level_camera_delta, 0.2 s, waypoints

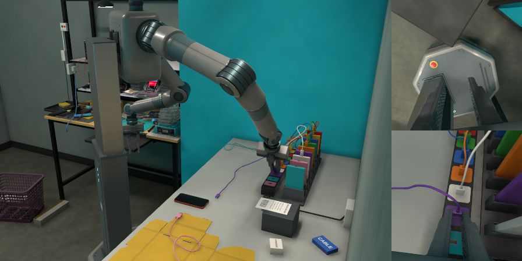R 351 715 1443, 24 83 50, 90 0 -44, 16. L -369 868 1995, 6 97 -23, 97 0 26, 40. Base. Camera 1605, 0 35 94, 100 0 0

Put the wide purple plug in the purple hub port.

R500512499500500500484 L500500500 B500500500
